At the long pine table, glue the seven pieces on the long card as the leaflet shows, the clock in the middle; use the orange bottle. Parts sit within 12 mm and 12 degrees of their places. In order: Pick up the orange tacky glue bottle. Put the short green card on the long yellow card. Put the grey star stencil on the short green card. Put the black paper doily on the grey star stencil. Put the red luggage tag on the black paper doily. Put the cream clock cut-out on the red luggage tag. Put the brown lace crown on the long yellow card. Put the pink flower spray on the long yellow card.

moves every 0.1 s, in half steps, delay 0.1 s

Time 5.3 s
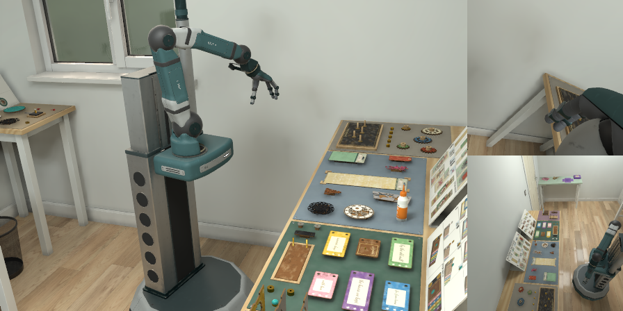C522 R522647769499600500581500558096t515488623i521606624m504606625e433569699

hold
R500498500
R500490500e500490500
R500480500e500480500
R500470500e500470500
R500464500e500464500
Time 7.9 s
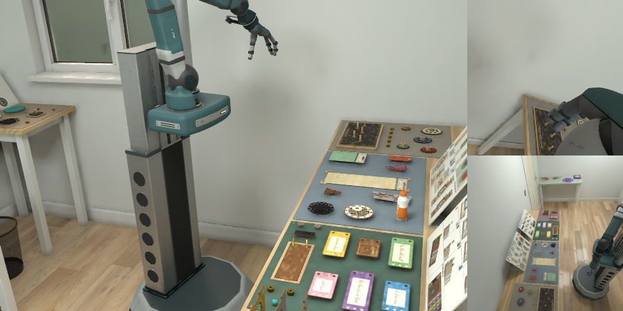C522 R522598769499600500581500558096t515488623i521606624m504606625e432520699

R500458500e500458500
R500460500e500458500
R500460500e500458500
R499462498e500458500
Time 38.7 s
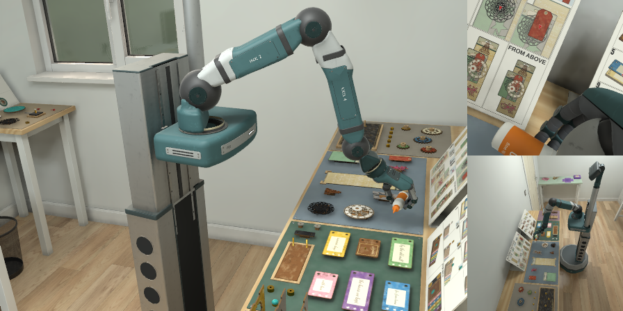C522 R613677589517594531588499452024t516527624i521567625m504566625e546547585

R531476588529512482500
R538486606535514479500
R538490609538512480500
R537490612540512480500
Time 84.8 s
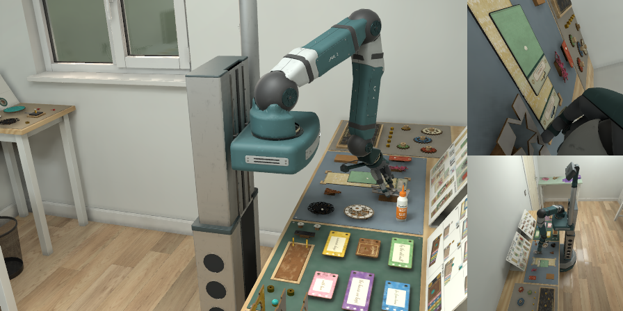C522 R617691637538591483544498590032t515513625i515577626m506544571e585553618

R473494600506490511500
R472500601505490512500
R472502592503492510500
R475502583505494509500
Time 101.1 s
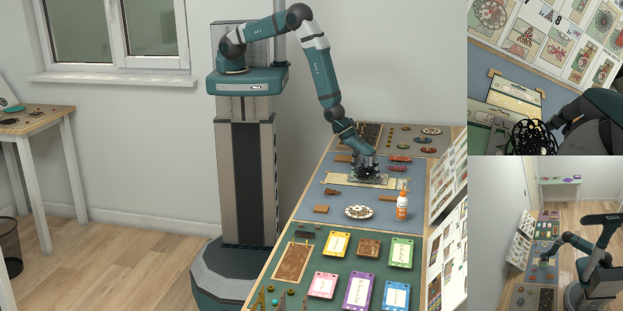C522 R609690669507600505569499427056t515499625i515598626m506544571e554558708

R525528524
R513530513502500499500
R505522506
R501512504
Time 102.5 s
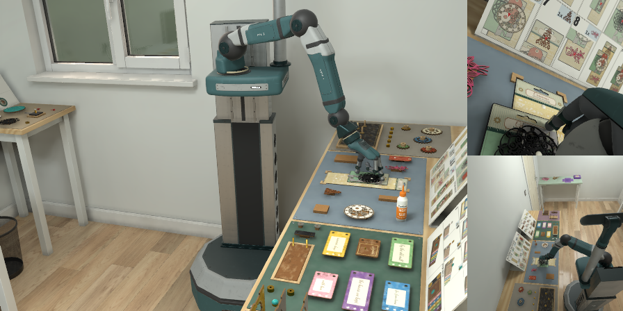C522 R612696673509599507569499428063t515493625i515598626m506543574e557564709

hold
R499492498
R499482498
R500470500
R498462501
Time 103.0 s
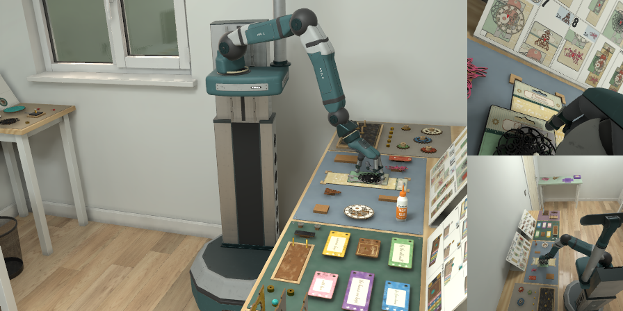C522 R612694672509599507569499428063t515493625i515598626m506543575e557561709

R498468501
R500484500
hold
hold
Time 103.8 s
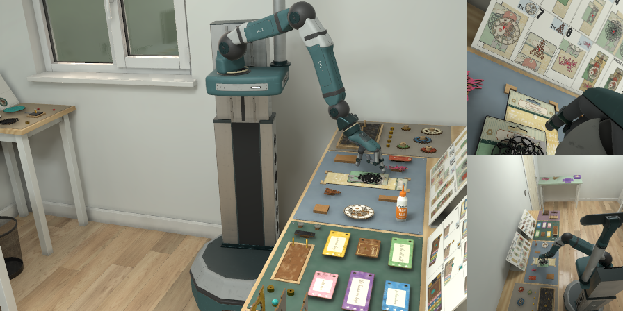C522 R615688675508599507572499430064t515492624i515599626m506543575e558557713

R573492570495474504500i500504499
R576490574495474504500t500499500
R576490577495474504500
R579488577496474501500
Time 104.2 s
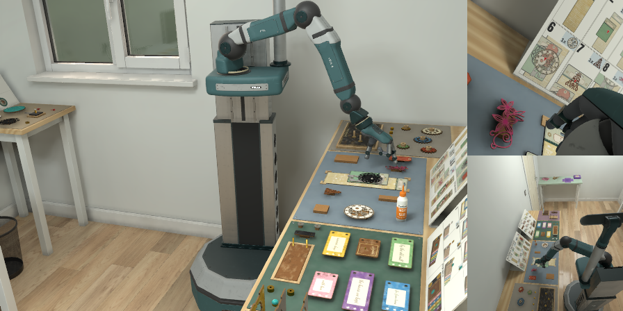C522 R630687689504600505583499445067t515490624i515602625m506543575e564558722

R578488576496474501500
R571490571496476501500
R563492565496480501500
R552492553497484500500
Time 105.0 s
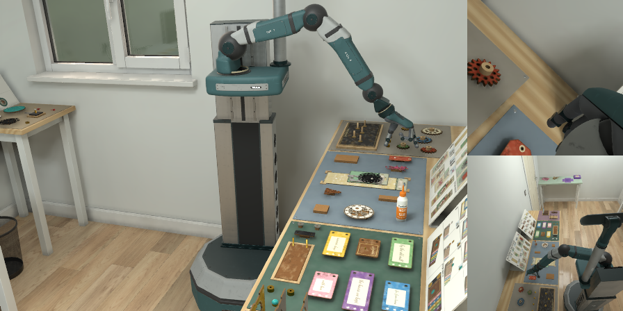C522 R652684711501600501594499467068t515490624i515603625m506543575e570563734

hold
R498520501
R498538501
R498544501
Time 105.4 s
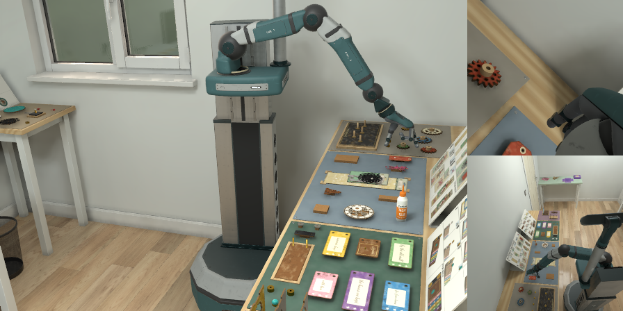C522 R651686711501600501594499467068t515490624i515603625m506543575e571566733

R498540501
R496536501
R500528500
R500524500
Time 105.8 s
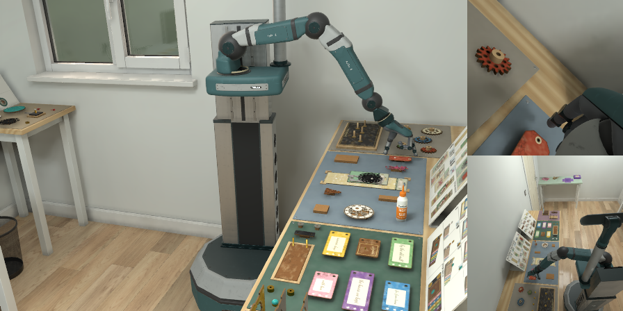C522 R651694711501600501594499467068t515490624i515603625m506543575e572572733

R500518500
hold
hold
hold
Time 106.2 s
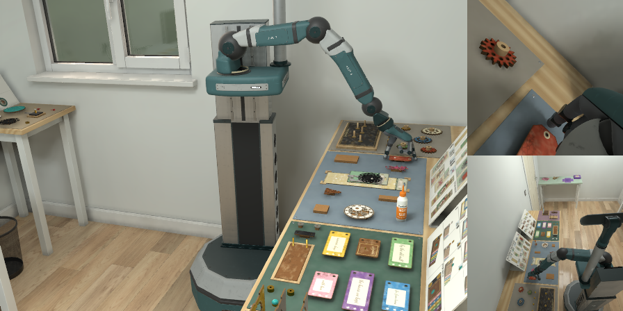C522 R651697711501600501594499467068t515490624i515603625m506543575e573574733

Rt500507501i500495501
hold
Rt500506500i500495500
Rt500504500i500496500
Rt500504500i500496500
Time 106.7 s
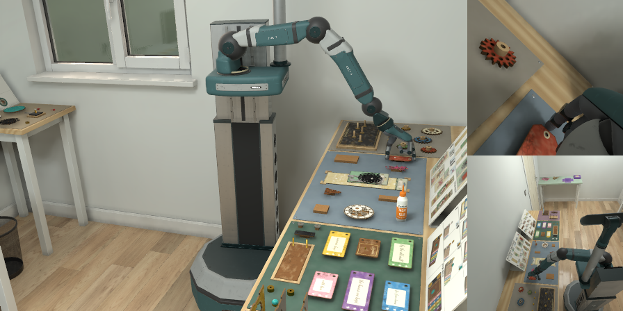C522 R651697711501600501594499467057t515498624i515596626m506543575e573574733

Rt500505500i500495500
Rt500501500i500499500
Rt500502500i500498500m500500498
Rm500500497
Rt500504501i500496501
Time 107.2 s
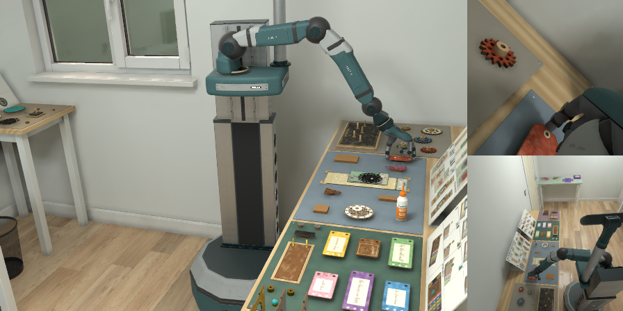C522 R651697711501600501594499467055t515499624i515595625m506544574e573574733

Rm500500498
hold
hold
R497484500
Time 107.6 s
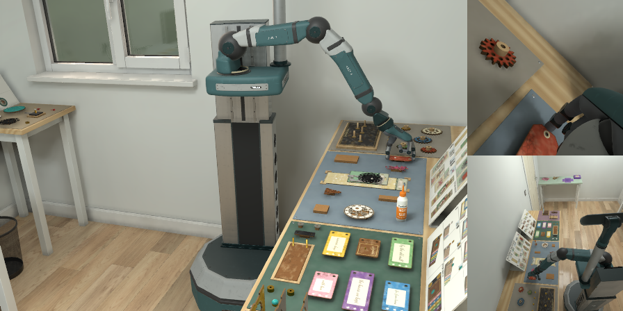C522 R651697711501600501594499467055t516499625i515595626m506544571e573574733

R493468495
R481460477496500501500
R464466460493500501500
R448480439491500502500
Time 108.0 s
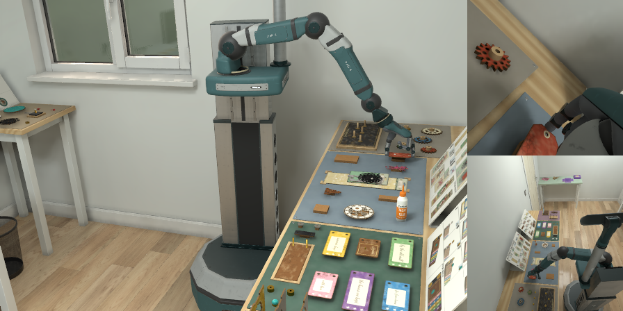C522 R649691708501600499595499467055t516499625i515595626m506544571e570566731

R437494430488500505500
R434500422488500505500
R433502421488500505500
R434502422488500505500
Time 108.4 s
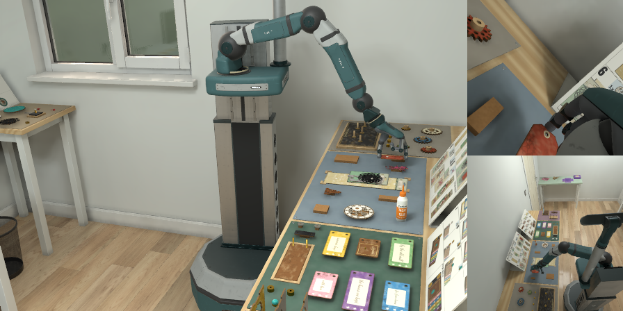C522 R636690693499600491594498467055t516499625i515595626m506544571e566562723

R435502427488500505500
R441502432488502505500
R446502438491502505500
R453504446493502504500
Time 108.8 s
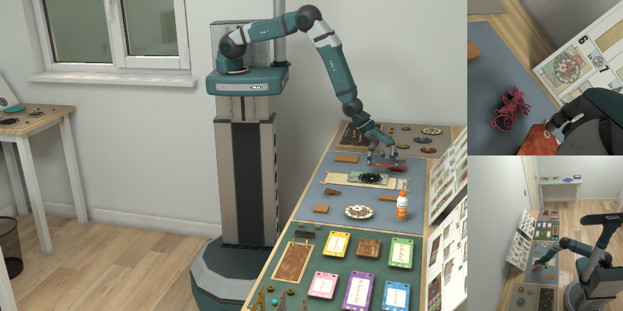C522 R623690679496598483594498467055t516499625i515595626m506544571e561561715

R459506453493502504500
R471514464
R481522477497500503500
R490524488
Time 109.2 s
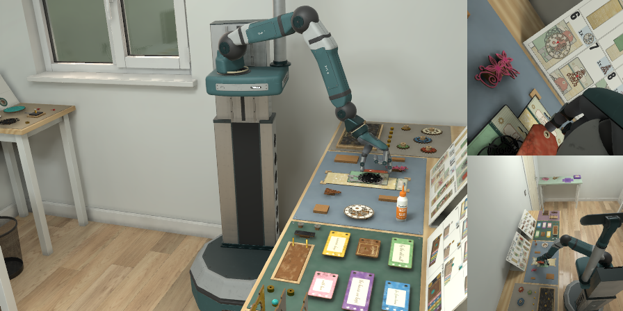C522 R616692670494597479594499466055t516499625i515595626m506544571e559563711

R495520494498500501500
hold
hold
R500500500
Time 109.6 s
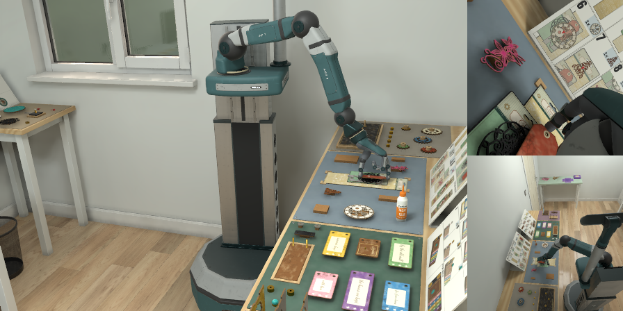C522 R615696669493597478594499466055t516499625i515595626m506544571e559565710

hold
Rt499503500i500497500m500500499
Rt500501500i500499500
Rt500499500i500501500m500500501
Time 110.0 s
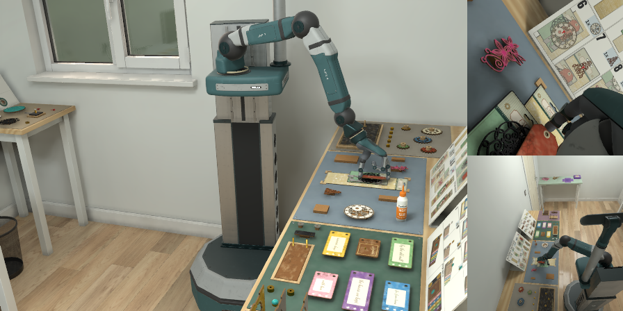C522 R615696669493597478594499466055t515499625i515595626m506544571e559565710

Rt500497500i500503500m500500501
Rt500496500i500504500
hold
Rt500497500i500502500m500500501
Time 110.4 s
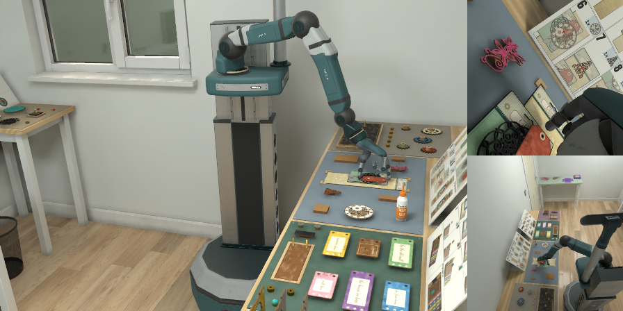C522 R615696669493597478594499466062t515495624i515599625m506544571e559565710

Ri500501500m500500502
Ri500501500
R500498500m500500502
R500496500
R498488501
R498478501
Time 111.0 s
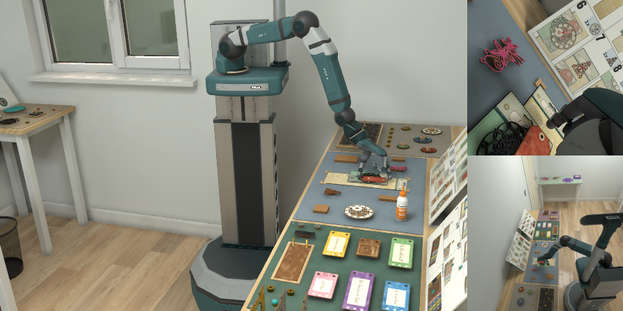C522 R615695669493597478594499466064t515493625i515601625m506543574e559564710

R498466501
R500462500
R500476500500500500500
R500492500
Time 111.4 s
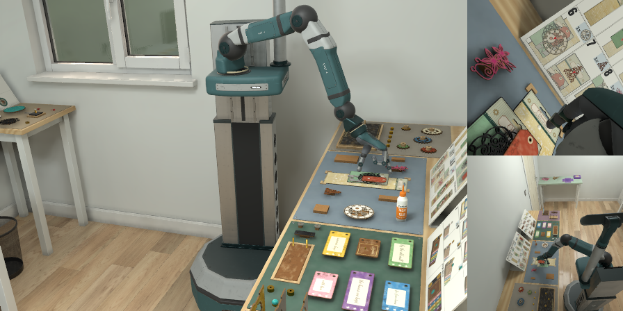C522 R615689669493597478594499466064t515493625i515601625m506543574e557559711

hold
hold
R485496466502508499500t500494498i500505498
R469494430502516499500
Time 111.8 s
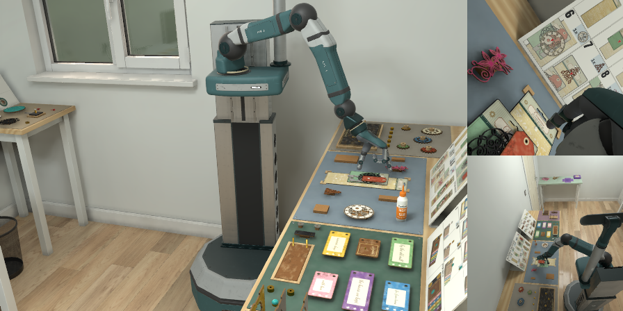C522 R615688668493597478594499466064t515493625i515601625m506543574e556559710

R457494403503522497500t500495499
R450492391504526499500
R447490385504526499500
R447490385502524499500
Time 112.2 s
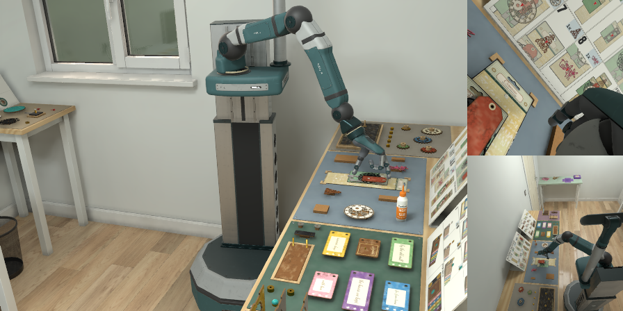C522 R606687648491598482587499450072t515487623i515606623m506543574e549561701

R446490384500524497500
R446492384503524497500
R448490390503522497500
R450492398502520499500
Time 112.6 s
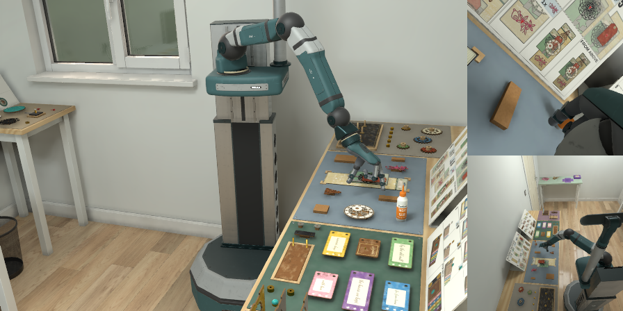C522 R596685625489598486577500436072t515488623i515606623m506543574e542567693

R459492415500516497500
R468494436499512498500
R482498466499506498500
R493498488
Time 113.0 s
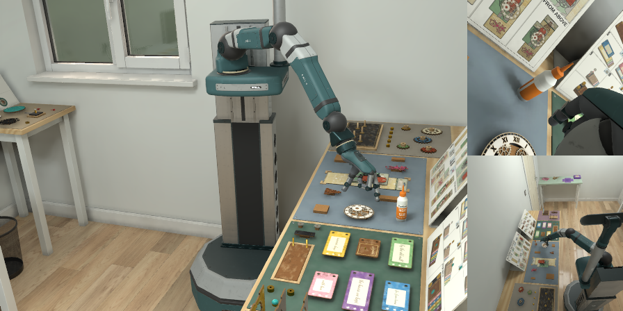C522 R588684609489599488569499428072t515488623i515606623m506543574e537572688

hold
R499500498500500500500
R500500500
hold
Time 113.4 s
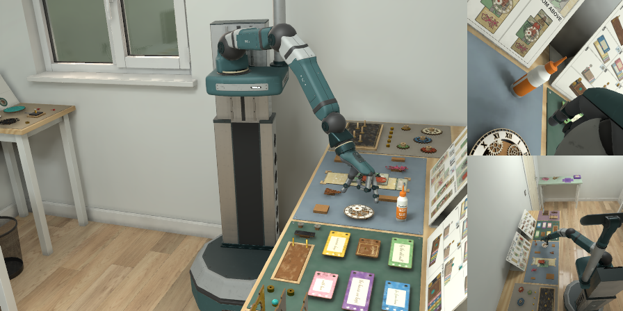C522 R588684608489599488569499428072t515488623i515606623m506543574e537572688

hold
hold
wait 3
R500518503
R500538503
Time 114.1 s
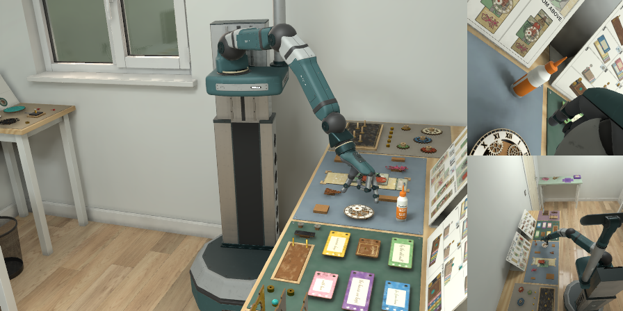C522 R588685608489599488569499428072t515488623i515606623m506543574e537573688

R500546503
R500542503
R500534503
R500528503
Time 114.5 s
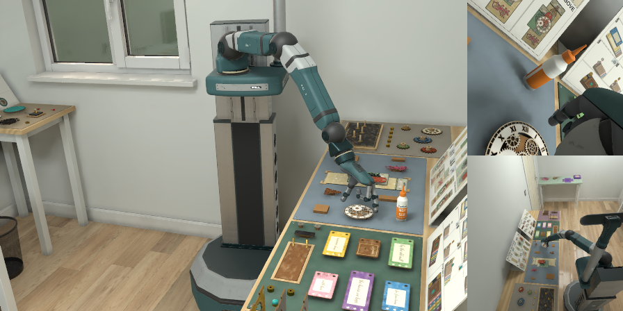C522 R588694609489599488569499428072t515488623i515606623m506543574e538580687

R500522500
R500518500
hold
hold
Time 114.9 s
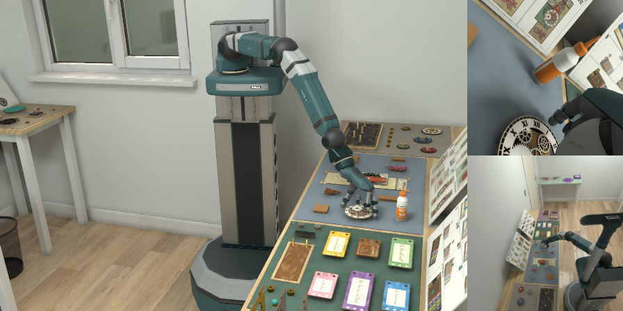C522 R588698609489599488569499428072t515488623i515606623m506543574e538584687

R498500501
hold
R500500500
Rt500507502i500490502
Ri500488502
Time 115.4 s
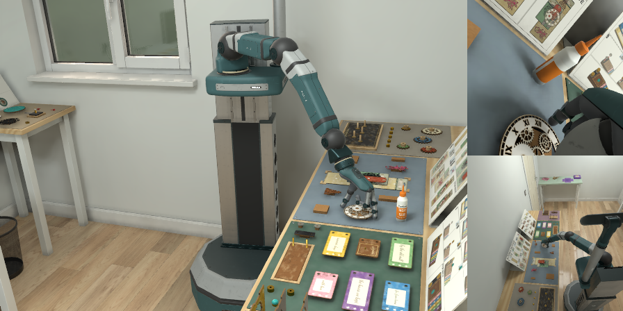C522 R588698609489599488569499428072t515488623i515605623m506543574e538584687

Rt500506501
Rt500502501i500498501
Rt500503501i500497501m500500499
Rm500500498
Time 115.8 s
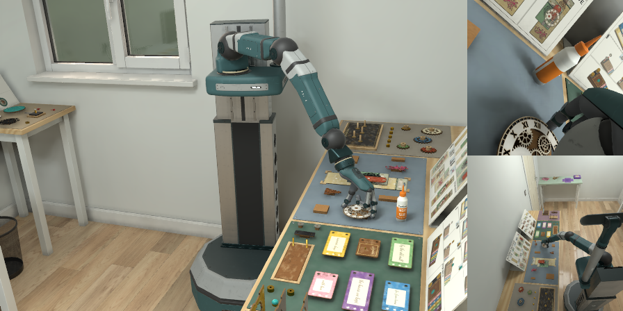C522 R588698609489599488569499428064t515491624i515598625m506543574e538584687

Rm500500497
hold
hold
R500482503
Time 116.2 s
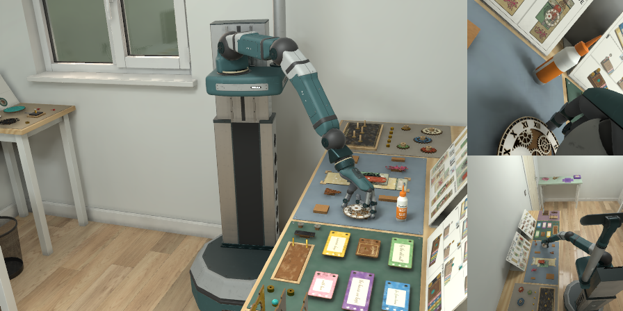C522 R588698609489599488569499428064t515491624i515597625m506543571e538584687

R502466509
R511458532502502496500
R519464562505504493500
R529476585508504491500
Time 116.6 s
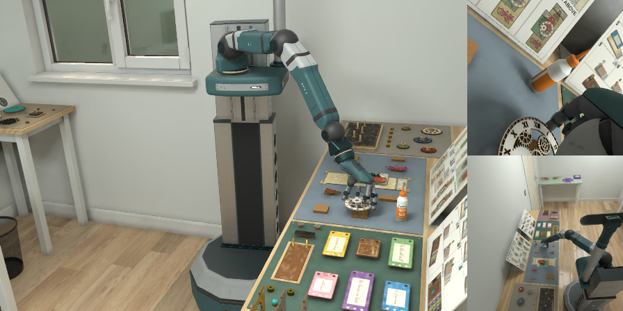C522 R590690616492599489568498427064t515491624i515597625m506543571e539573689

R531492598510504490500
R535500606511504488500
R536500607511504488500
R536500607511504488500
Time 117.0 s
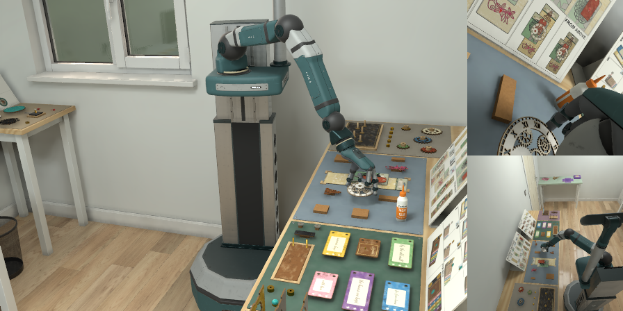C522 R597689637500600496566497425064t515491624i515597625m506543571e545564696

R537500605511504488500
R533500597511502488500
R529502590511502491500
R528504578509502492500
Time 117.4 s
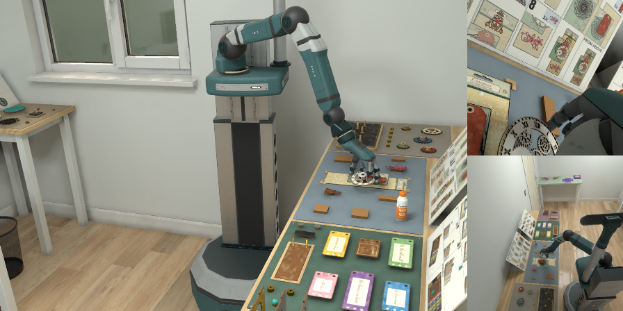C522 R604689658508600503564498423064t515491624i515597625m506543571e550559703

R525508568508500494500
R519520549506500495500
R513530531
R507530515
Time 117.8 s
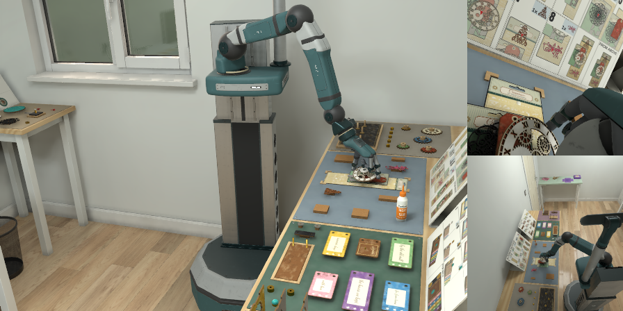C522 R608693668511599508564499423064t515491624i515597625m506543571e554561707

R502522506
R500514503
R500504500500500500500
R500500500
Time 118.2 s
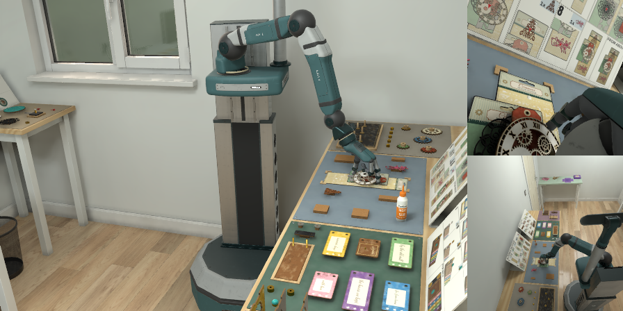C522 R608697669511599508564499423064t515491624i515597625m506543571e555564706

hold
Ri500498500m500500499
Rt500501500i500499500
Rt500499500i500501500m500500501
Rt500497499i500503500m500500501
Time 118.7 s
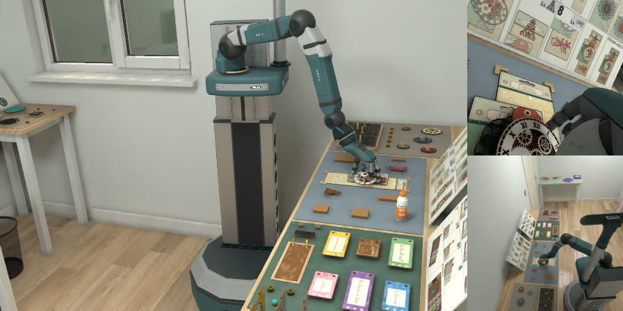C522 R608697669511599508564499423064t515491624i515597625m506543570e555564707

Rt500496499i500505500
Ri500507499m500500501
Rt500499500m500500502
hold
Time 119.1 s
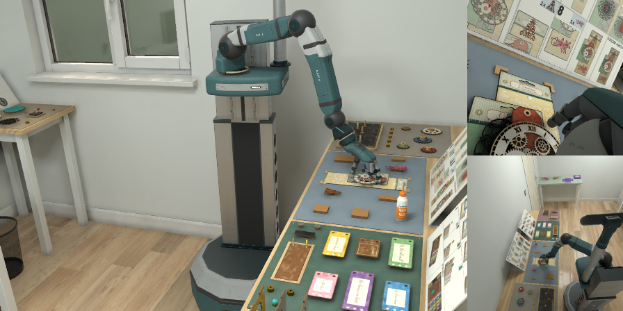C522 R608696669511599508564499423071t515488623i515604624m506543573e555564707

Ri500501500m500500502
hold
R500496500
R500480503
R499462508
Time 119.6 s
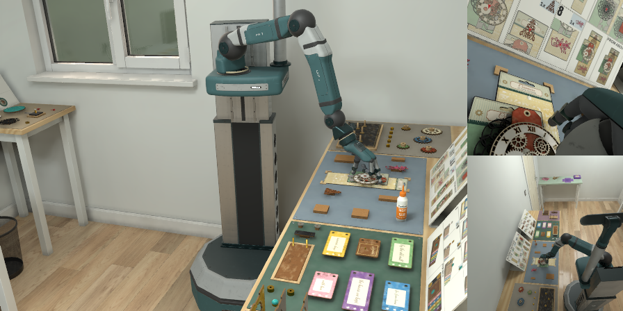C522 R608695669511599508564499423071t515488623i515605624m506543574e555562707

R497450534500494500500
R495446566500490500500
R494450590500486500500
R493456602500484500500
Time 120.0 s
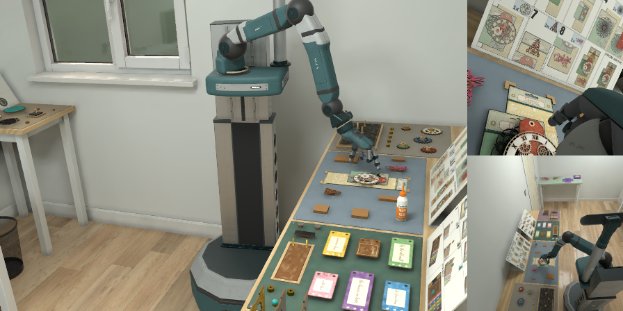C522 R607684681511599508568498427071t515488623i515605624m506543574e554551713

R494462606501482502500
R493462609501482502500
R495460610501480502500
R495460610500480500500
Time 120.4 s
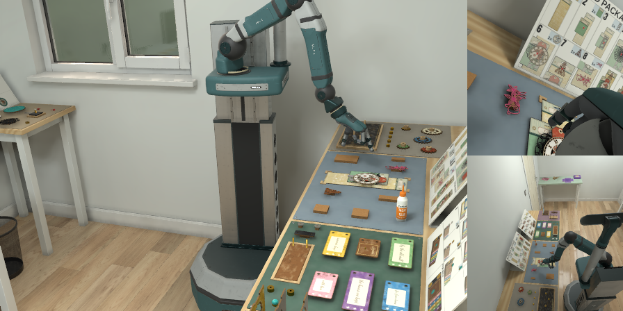C522 R605676703509599509578499437071t515488623i515605624m506543574e554540725

R495460610502478499500
R495462610503478500500
R496462609501478502500
R495462608501476502500
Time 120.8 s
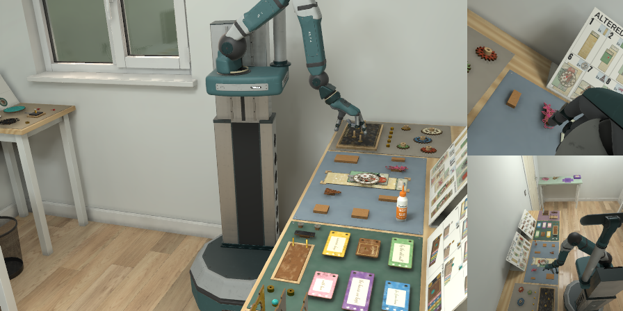C522 R603668724508599511586499450071t515488623i515605624m506543574e552531737

R496466593500480500500
R497474575502484499500
R500486547503490500500
hold
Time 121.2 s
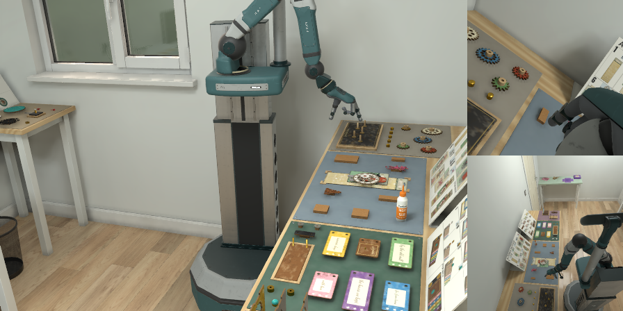C522 R602662739507599512592499460071t515488623i515605624m506543574e549526746

hold
R501500502500500500500
hold
B503500501
B509500503
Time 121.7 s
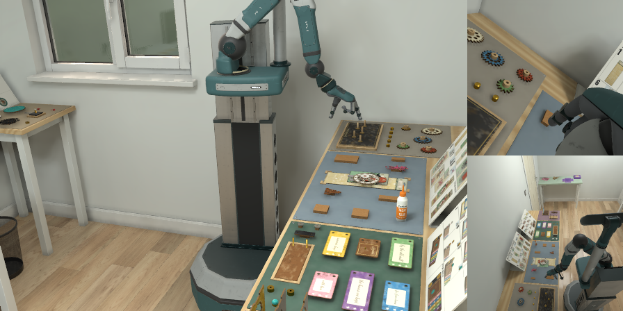C522 R603662740506599512592499461071t515488623i515605624m506543574e549526746

B516500505
B522500507
B528500509
B535500511
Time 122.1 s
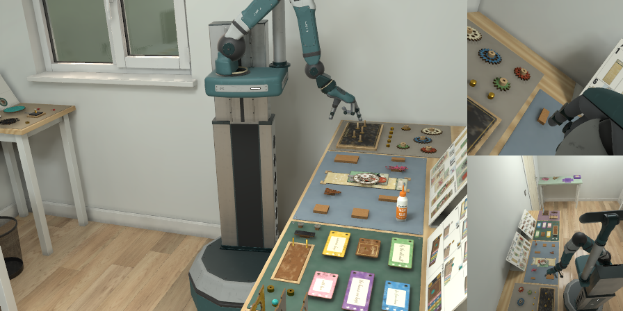C522 R602662734506599512593499462071t515488623i515605624m506543574e548526738

B541501513
B546501515
B551501515
B556501516
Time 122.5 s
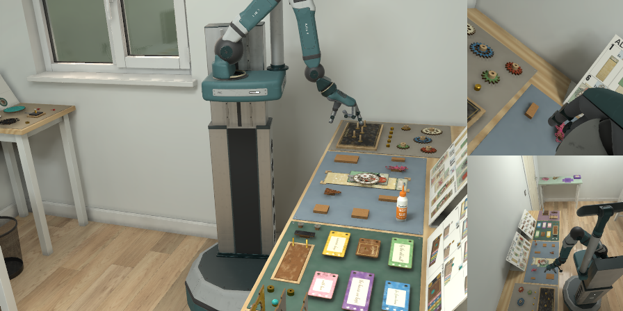C522 R600662721506599512594499466071t515488623i515605624m506543574e546526722

B560501519
B564501520
B568501521
B571501522
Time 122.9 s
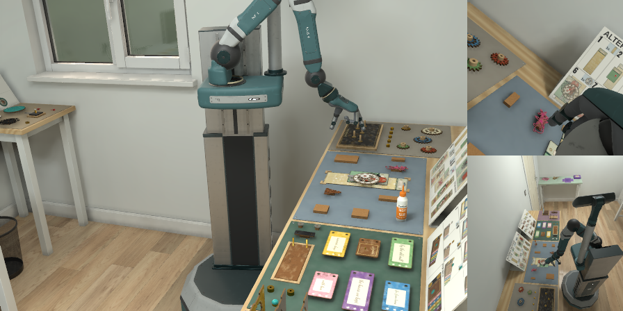C522 R598662702505599513596499471071t515488623i515605624m506543574e544526699

R500500500 B573502523
B574502523
B575502522
B575502522
